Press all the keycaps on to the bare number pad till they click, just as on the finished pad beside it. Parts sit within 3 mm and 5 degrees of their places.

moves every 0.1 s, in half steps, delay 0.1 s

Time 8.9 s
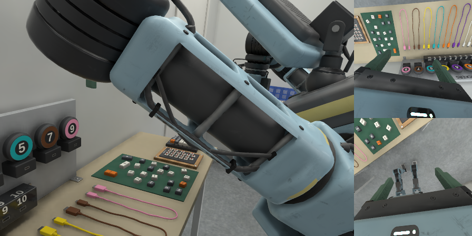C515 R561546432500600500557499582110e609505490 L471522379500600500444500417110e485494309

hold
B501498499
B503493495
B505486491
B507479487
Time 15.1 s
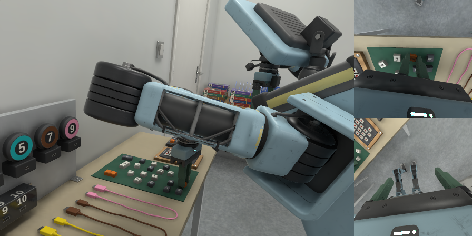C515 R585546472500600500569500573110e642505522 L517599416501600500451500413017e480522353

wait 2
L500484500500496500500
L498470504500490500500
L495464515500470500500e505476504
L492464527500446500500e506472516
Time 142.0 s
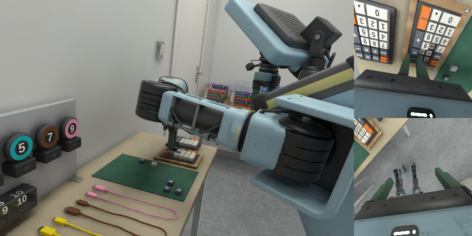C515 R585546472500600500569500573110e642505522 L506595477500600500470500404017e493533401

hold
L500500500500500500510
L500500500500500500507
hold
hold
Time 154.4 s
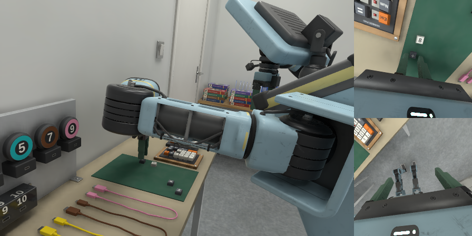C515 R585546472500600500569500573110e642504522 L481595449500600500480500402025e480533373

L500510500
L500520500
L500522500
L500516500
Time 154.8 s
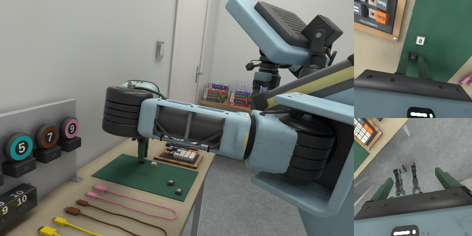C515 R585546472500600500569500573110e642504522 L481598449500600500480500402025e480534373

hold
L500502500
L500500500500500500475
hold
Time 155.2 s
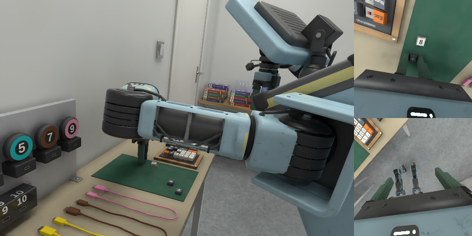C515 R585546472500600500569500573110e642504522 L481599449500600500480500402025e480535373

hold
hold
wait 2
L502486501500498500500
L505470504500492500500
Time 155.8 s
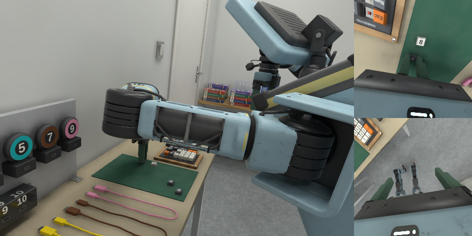C515 R585546472500600500569500573110e642504522 L481599449500600500481500402017e480535373

L515462511500476500500
L529464517500456500500
L543472527500434500500
L551484533500420500500
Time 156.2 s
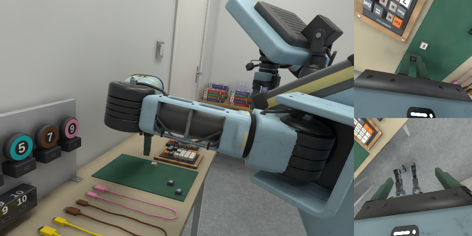C515 R585546472500600500569499573110e642504522 L485591452500600500505500400017e481531375

L555494535500414500500e514486539
L556498536500412500500e516482542
L556500536500412500500e517488540
L554502532500414500500
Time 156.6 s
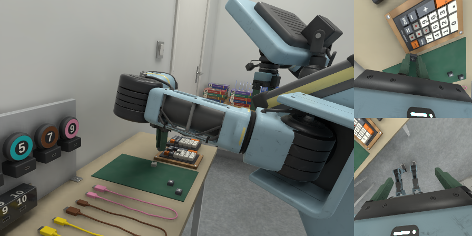C515 R585546472500600500569499573110e642505522 L497590460500600500564500423017e484528383

L544506528500426500500
L536508522500442500500
L524508515500460500500
L514506508500478500500
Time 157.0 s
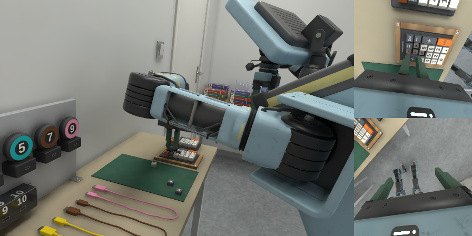C515 R585546472500600500569499573110e642504522 L506591465500600500593500464017e487528391

L505504504500490500500
hold
L500500500
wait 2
L500508500
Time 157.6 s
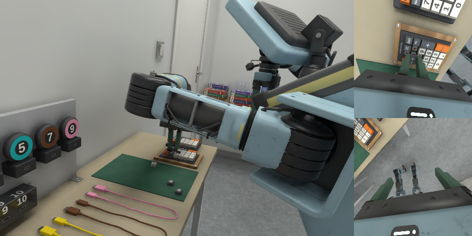C515 R585546472500600500569500573110e642504522 L507592466500600499595500470017e488528393

L501518498
L503518499
L500510500
hold
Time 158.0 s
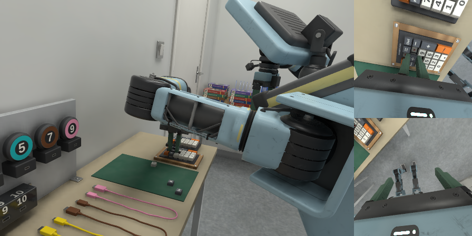C515 R585546472500600500569500573110e642504522 L507594466500600500595500470017e488530393

L500502500
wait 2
L500500500500500500510
L500500500500500500507
hold
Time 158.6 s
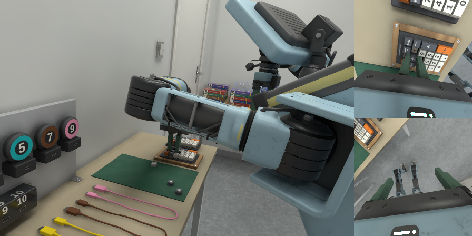C515 R585546472500600500569500573110e642504522 L507595466500600500595500470019e488530393

hold
hold
L500492500
L500484500
hold
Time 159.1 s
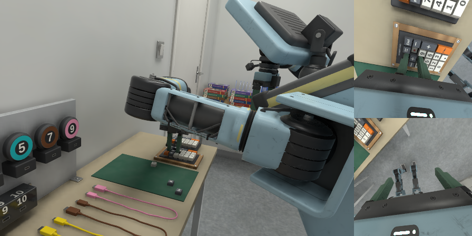C515 R585546472500600500569500573110e642504522 L507594466500600499595500470024e488530393

L500496500
hold
hold
L500500500500500500476
hold
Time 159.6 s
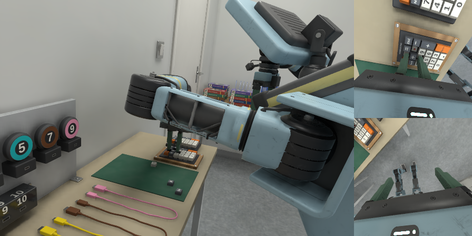C515 R585546472500600500569500573110e642504522 L507593466500600500595500470024e488529393

hold
hold
hold
hold
L500506500
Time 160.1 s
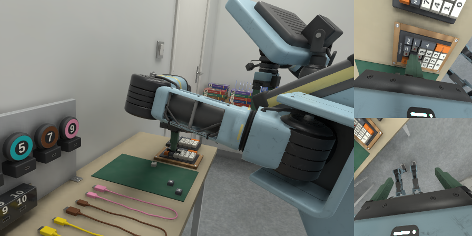C515 R585546472500600500569500573110e642504522 L507593466500600499595500470000e488529393

L500516500
L500524500
L500530500
L500534500
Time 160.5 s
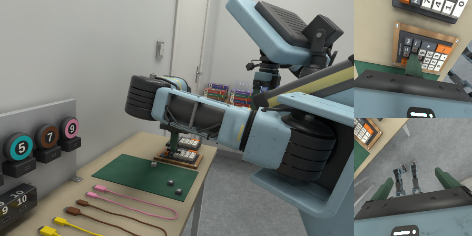C515 R585546472500600501569499573110e642504522 L507594466499600500595501470000e488530393

hold
hold
L500514500
L500494496498500499525
L503486477
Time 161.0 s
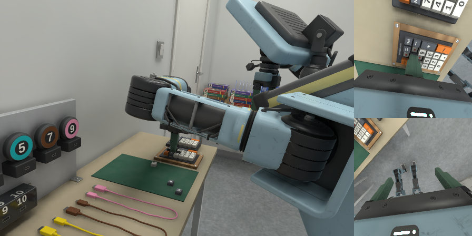C515 R585546472500600500569499573110e642505522 L507594466500600499595500470000e488530393

L504482451
L507484416e471482428
L510488388501498498500e465484401
L510494373e470488389
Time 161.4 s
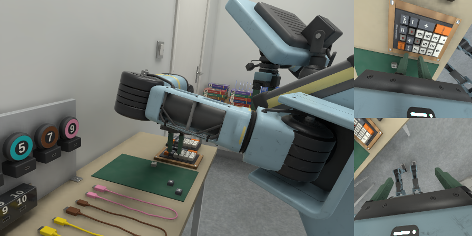C515 R585546472500600500569500573110e642505522 L509591453500600500596500470025e484527384

L511498365500498500500
L513502361
L511504365
L510512384498498499500
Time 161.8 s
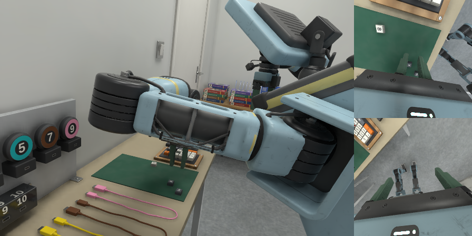C515 R585546472500600500569500573110e642505522 L512590424500600501596500472025e479526358

L508518407
L507518440
L504516467e505506469
L501510487e502500490
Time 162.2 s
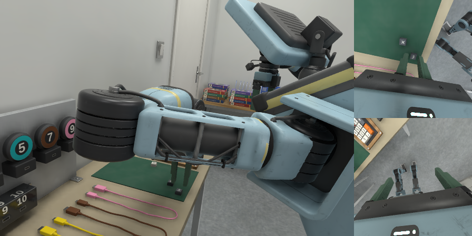C515 R585546472500600500569500573110e642505522 L513594406500600500596500472025e480530338

L499504497e501498498
hold
hold
L500510500
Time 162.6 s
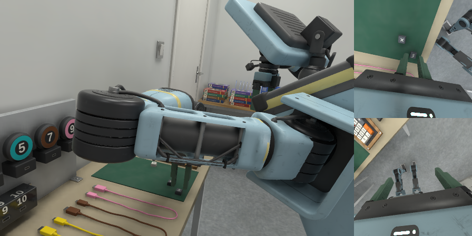C515 R585546472500600500569500573110e642505522 L513595405500600500596500472025e480530337

L500520500
L500520500500502500500
L500514500
hold
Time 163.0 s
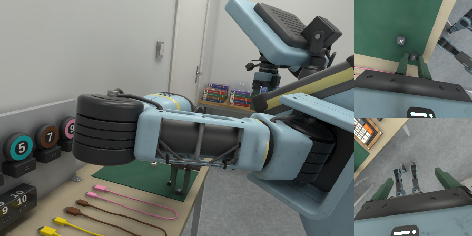C515 R585546472500600500569500573110e642505522 L513598405500600500596500472025e480531337

L500502500
L500500500500500500475
hold
hold
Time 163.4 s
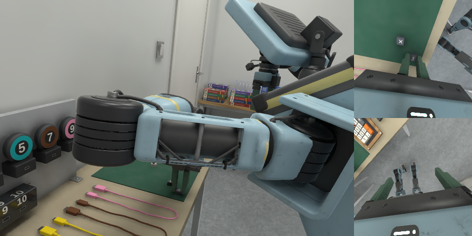C515 R585546472500600500569500573110e642505522 L513599405500600500596500471017e480532337

hold
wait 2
L498484504
L497470512
L495468537
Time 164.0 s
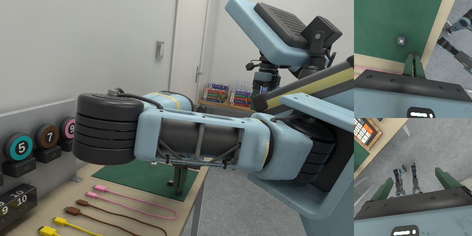C515 R585546472500600500569500573110e642505522 L513596406500600500596500471000e480531337

L492472549
L495484531
hold
hold
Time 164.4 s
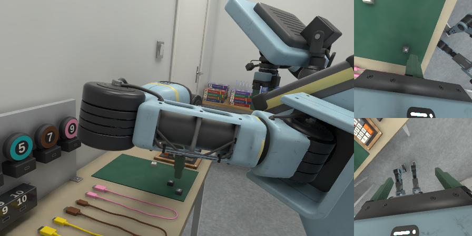C515 R585546472500600500569500573110e642505522 L512592413500600500596500471000e479528344

L503508479500500500525
L506516461
L506516461
L505510474
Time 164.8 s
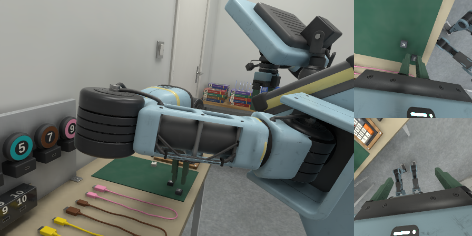C515 R585546472500600500569500573110e642505522 L513594408500600500596500471023e479530340

L503506488
hold
L500500500
hold
L500502500
L500512500
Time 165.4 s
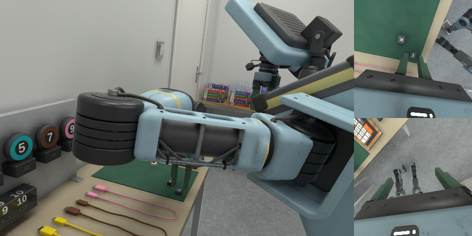C515 R585546472500600500569500573110e642505522 L513595405500600500596500471025e480531337

L500520500
L500520500
L500514500
hold
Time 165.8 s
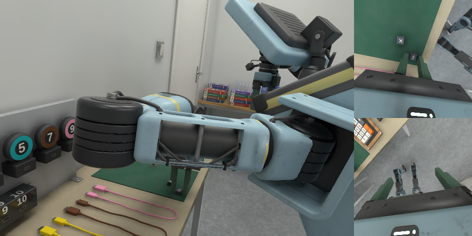C515 R585546472500600500569500573110e642505522 L513598405500600500596500471025e480532337

L500502500
L500500500500500500475
hold
hold
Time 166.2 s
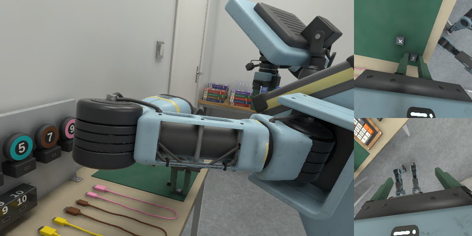C515 R585546472500600500569500573110e642505522 L513599405500600500596500471020e480533337

hold
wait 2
L498486504
L497470512
L495462537
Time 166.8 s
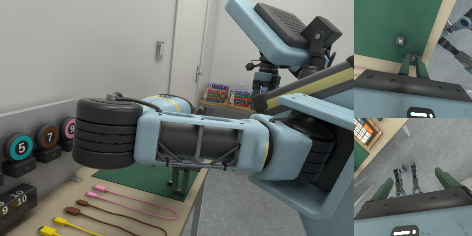C515 R585546472500600500569499573110e642505522 L513598405500600500596500471017e480532337

L490464568e492474562
L485474598e494476593
L480484620502502501500e499480607
L478494628
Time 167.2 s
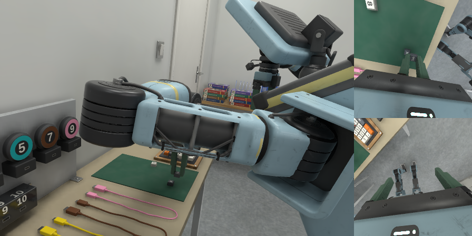C515 R585546472500600501569499573110e642504522 L511590419500600500596500471017e479527350

L480498629
L481500627
L479502626
L480504609
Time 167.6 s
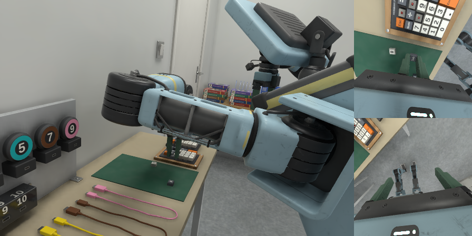C515 R585546472500600501569499573110e641505522 L507590447500600500596500471017e481527375

L485508583e528506571
L491508555e520502544
L493506532
L496504514
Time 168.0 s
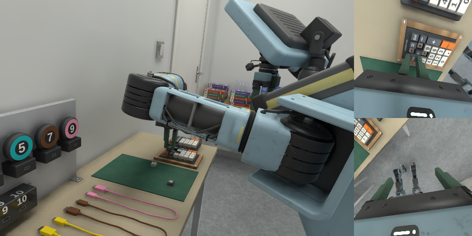C515 R585546472500600500569499573110e641505522 L503591466500600500596500471017e487529391

hold
hold
hold
L498506499
L498512499
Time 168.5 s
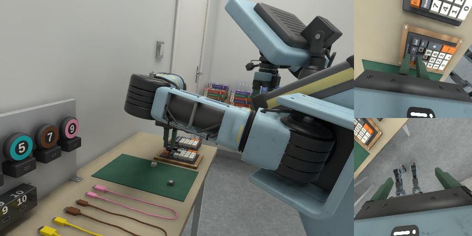C515 R585546472500600500569499573110e642505522 L503591467500600500596501471017e488529392

L498512499
hold
L500502500
hold
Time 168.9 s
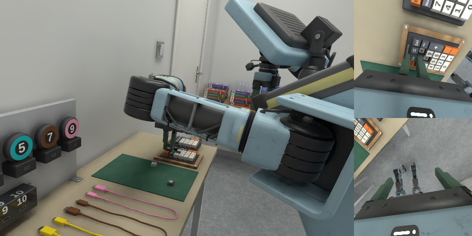C515 R585546472500600500569500573110e642505522 L503593467500600500596500471017e488530392

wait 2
L500500500498502499510
L500500500498502499507
L500500500500500500500
hold
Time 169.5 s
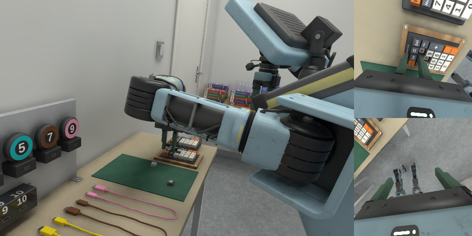C515 R585546472500600500569500573110e642505522 L503593467500600500595500470025e488530393

L500498500
L499494502
L501494503
hold
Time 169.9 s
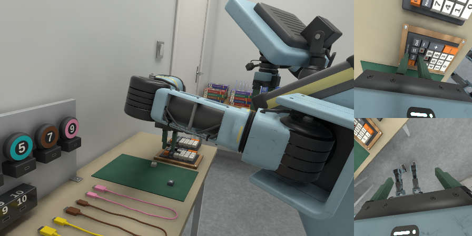C515 R585546472500600500569500573110e642505522 L503593467500600500595500470024e488530392

hold
hold
L500500500500500500476
hold
hold
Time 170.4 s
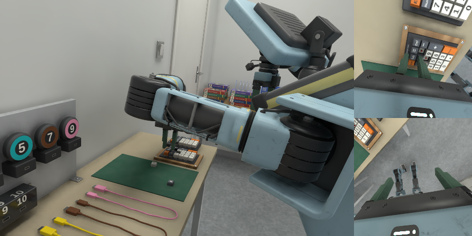C515 R585546472500600500569500573110e642505522 L503592468500600500595500470018e488530393

hold
L500506500
L500516500
L500524500
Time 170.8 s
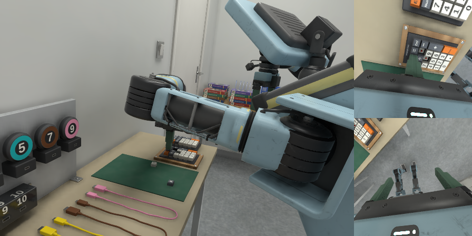C515 R585546472500600500569500573110e642505522 L503593468500600500595500470000e488530393

L500528500
L501534498
hold
hold
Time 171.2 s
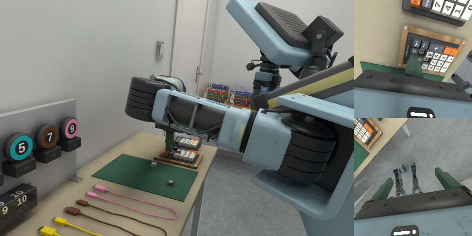C515 R586546471500600501569499573110e641505522 L503594468499600501595501470000e488531393

L501512498
L500494496498502499525
L501484478498516499500
L503480458500534500500
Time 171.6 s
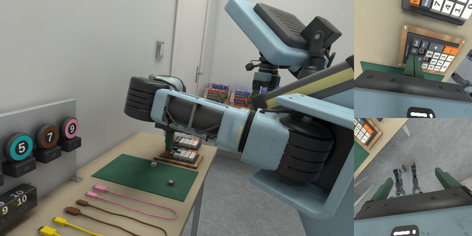C515 R585546472500600500569500573110e642505522 L503593467500600500595500468008e488530393

L505484430500560500500
L506490407500580500500e469490416
L507494394500590500500e470492404
L508498388498596499500e476500402
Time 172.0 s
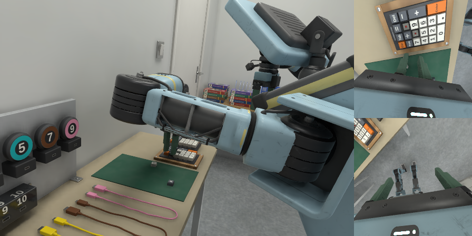C515 R585546472500600500569500573110e642505522 L504590450499600500569501428025e483528380

L508502383498600499500e481504393
L509506386498596499500
L508512403498582499500
L506520422498566499500
